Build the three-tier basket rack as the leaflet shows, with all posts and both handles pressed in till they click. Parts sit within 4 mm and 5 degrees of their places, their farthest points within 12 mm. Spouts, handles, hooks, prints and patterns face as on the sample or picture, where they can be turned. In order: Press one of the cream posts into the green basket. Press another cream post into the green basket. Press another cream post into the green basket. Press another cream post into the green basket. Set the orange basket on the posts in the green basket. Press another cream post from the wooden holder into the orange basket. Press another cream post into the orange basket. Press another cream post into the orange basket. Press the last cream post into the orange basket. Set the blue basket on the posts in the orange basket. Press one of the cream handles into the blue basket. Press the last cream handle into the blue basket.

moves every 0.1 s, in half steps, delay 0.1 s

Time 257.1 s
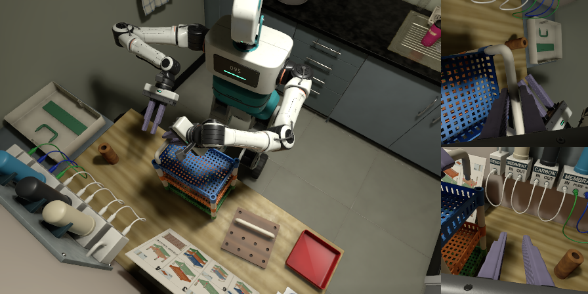C563 R434725382467550420407500538028e401698487 L458703363440571537440429537020e555700362

hold
L498500500
L490502506
L482504512502500502500
L478508516
L480512514502500502500
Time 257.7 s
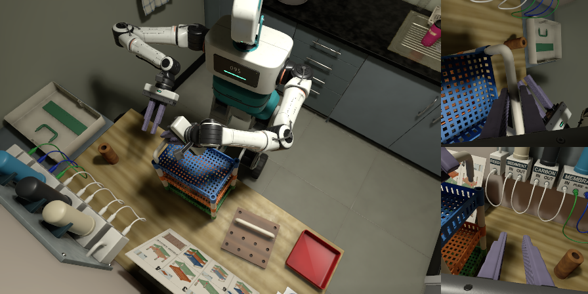C563 R434725382467550420407500538028e401698487 L456704364439570537440429537020e554700363

L488514508
L496518502500500502500
L500520500
L500518500
L500516500
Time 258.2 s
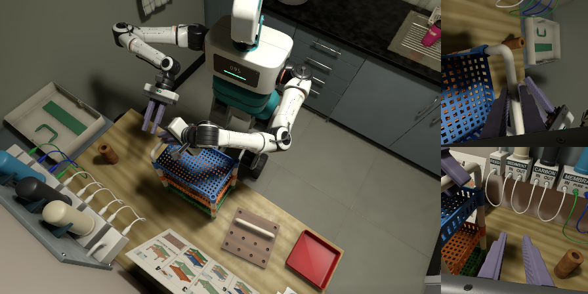C563 R434725382467550420407500538028e401698487 L453708366438569538441428536020e554704363

L500512498
L500508498
L500508498500500498500
hold
hold
L500522498498500496500
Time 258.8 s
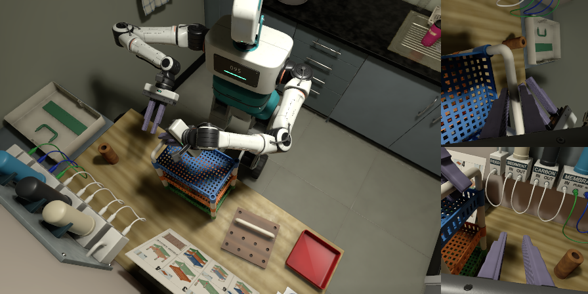C563 R434725382467550420407500538028e401698487 L453710366438569538442427536020e554705362

L502536496496500494500
L500544494496500492500
L500550494494500488500
L500552494
hold
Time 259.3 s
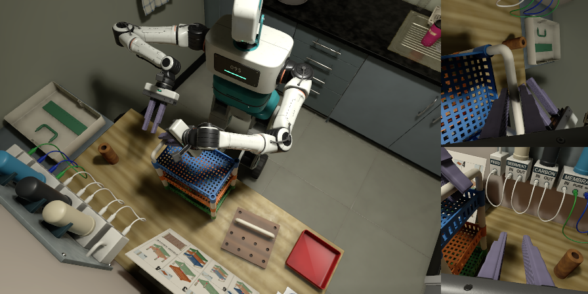C563 R434725383467550420407500538028e401698487 L453710366438569537442427536020e554705362

hold
L500530498498500492500
L500508500500500496500
L500498502
L500490502500500498500
L500488502
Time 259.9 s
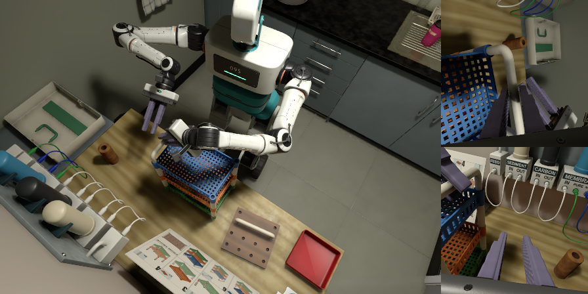C563 R434725382467550420407500538028e401698487 L453710366438569537441428536020e554705362

hold
L502498500500500498500
hold
L500500500
hold
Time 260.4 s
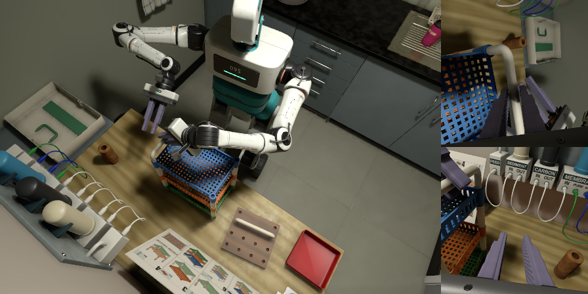C563 R434725382467550420407500538028e401698487 L453709367438569538441428536020e554704363

hold
L500506500
L500510500500500500515
hold
L502502500
hold
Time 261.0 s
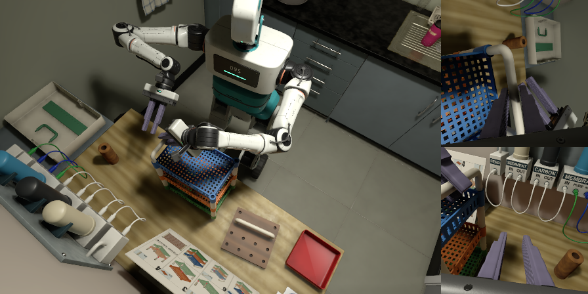C563 R434725382467550420407500538028e401698487 L453710367438569538441428536021e554705362

hold
hold
L502498498
L512486492
L526474484
L540468474500498500500e518488492
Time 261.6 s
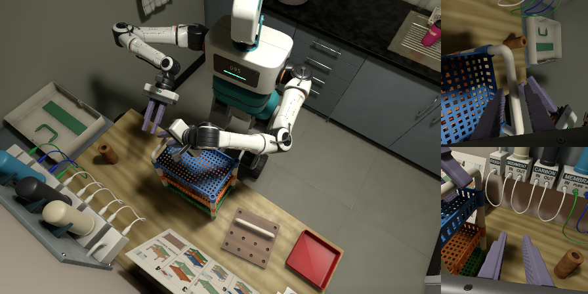C563 R434725382467550420407500538028e401698487 L455709366438569538441428536035e555704362

L550468462498494500500e528492490
L554474454498482498500
L554482450498470494500
L554488450496464494500
L554492450496462494500
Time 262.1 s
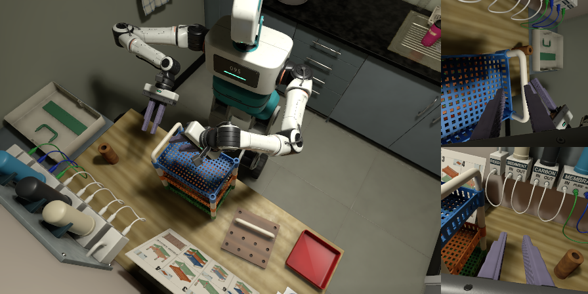C563 R434725382467550420407500537028e401698487 L468701355435571528435429529035e565702359

L554498450496464494500
L556506448496464494500
L562512446496464494500
L566518442496464494500
L570526440496464494500
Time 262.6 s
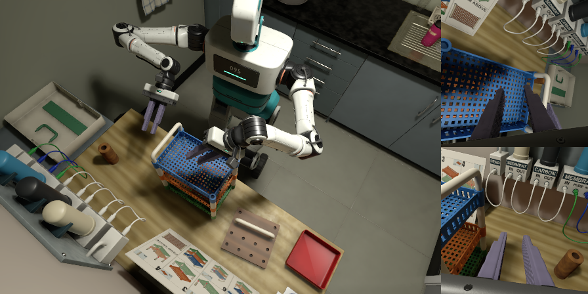C563 R434725382468550420407500537028e401698487 L484701341434575501425434506035e581702356

L574534438496464494500
L574542440496464494500
L572552446496464494500
L568560452496464494500
L564568458496464494500
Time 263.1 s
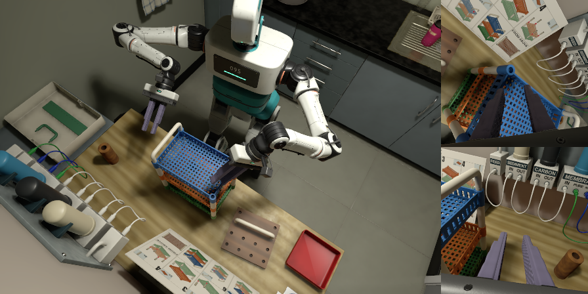C563 R434725382468550420407500537028e401698487 L504712325442578476424437482035e599707358

L562576464496464492500
L558582468496464494500
L552590474496464494500
L550594480496464494500
L548592482496464494500
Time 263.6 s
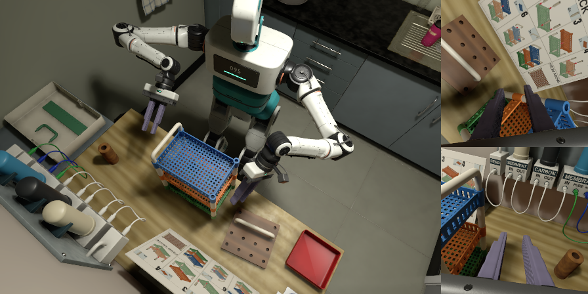C563 R434725382467550420407500537028e401698487 L521734315458579455431440459035e613715363

L544586484496464494500
L538574486498464494500
L534560488496464494500
L532554488496464494500
L530552488496464494500
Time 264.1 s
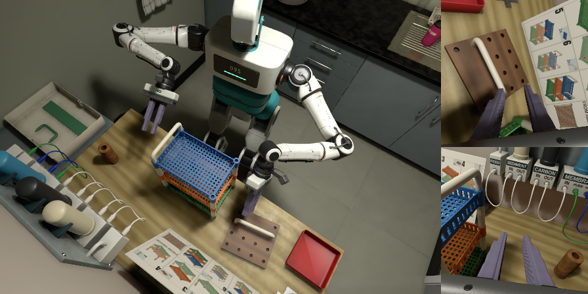C563 R434725382467550420407500538028e401698487 L532755311480579441446441440035e616723366

L526544488496464494500
L522534490496464494500
L518532490498472494500
L514530488498484496500
L508518492
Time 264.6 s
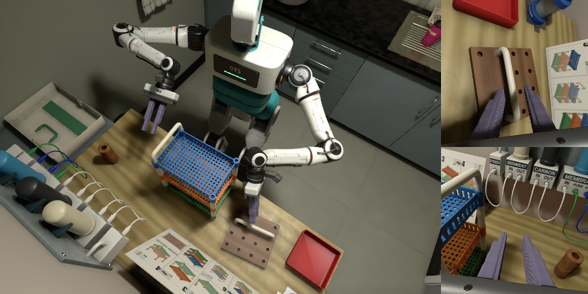C563 R434725382467550420407500538028e401698487 L539767308504577436465441427035e609729365

L504506498500498500500
hold
hold
L500512490
L502524480
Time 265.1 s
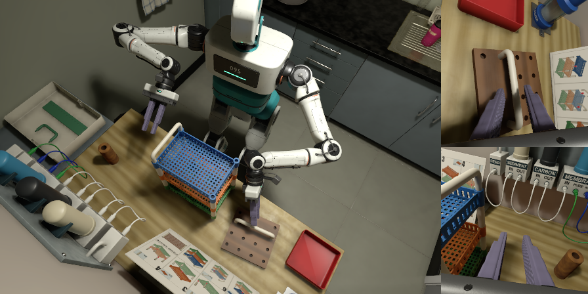C563 R434725382467550420407500538028e401698487 L540769307507577436467441426035e608730365

L502534474
L502534470
L502528476
L500518486
L500508494
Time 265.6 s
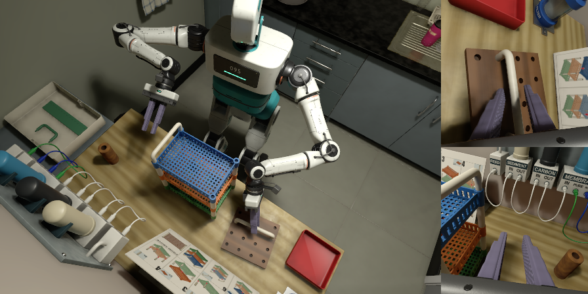C563 R434725382467550420407500538028e401698487 L541777300507577436467442426035e608732366

L500502498
hold
L500500500500500500465
hold
hold
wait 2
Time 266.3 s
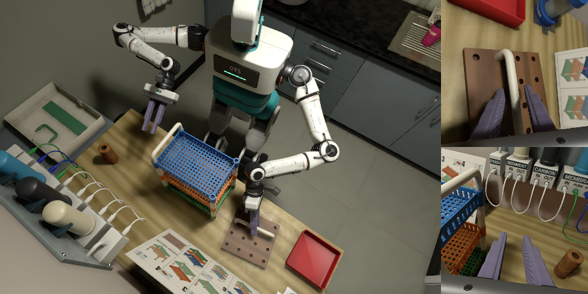C563 R434725382467550420407500538028e401698487 L541779299507577436467441426031e608732366

hold
L500498500
L500484500
L500466500
L498458500500506500500
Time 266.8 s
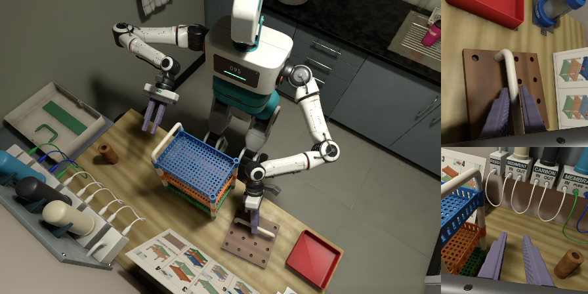C563 R434725382467550420407500538028e401698487 L541776299507577436467441426020e608732366

L494460500500514500500
L492470500500524500500
L490480502500532500500
L486476506500534502500
L486468510500534502500
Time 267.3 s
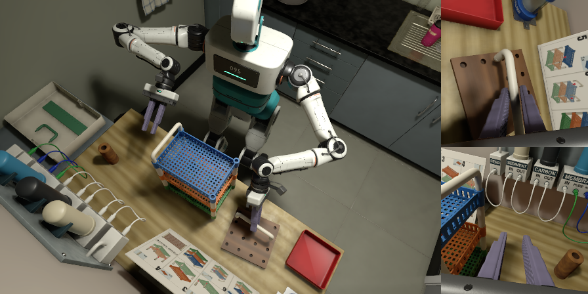C563 R434725382467550420407500537028e401698487 L539767299494577436452441435020e613728366

L484460512500536500500e530470506
L482452512500536500500
L478432516500534500500
L472416522500534500500
L470410526502534500500
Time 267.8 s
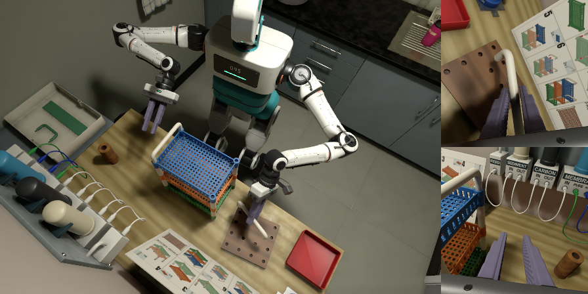C563 R434725382467550420407500538028e401698487 L533753303473576442433441454020e620721367

L472408526502534500500
L472408526500534500500
L470408528500534500500
L468410530500534500500
L468414530500536500500
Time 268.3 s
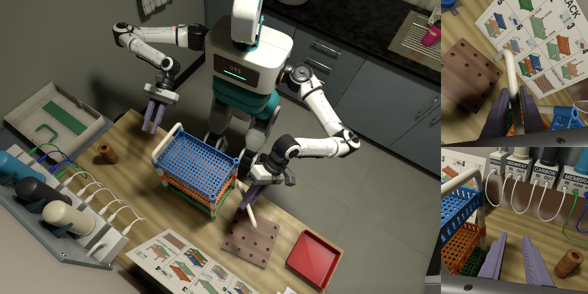C563 R434725382467550420407500538028e401698487 L525727311456577454422442478020e618713365

L470422530500536502500
L472432528500534502500
L474446526500534500500
L476460526500534500500
L474470528500534500500
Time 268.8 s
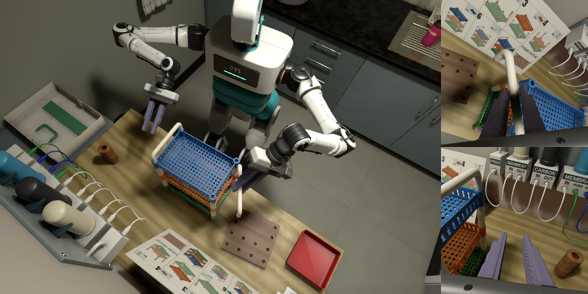C563 R434725382467550420407500538028e401698487 L517708319443577472419442505020e610705361

L472474530500534500500
L474480526500534502500
L482486522500534502500
L488492516500534500500
L490494514500532500500
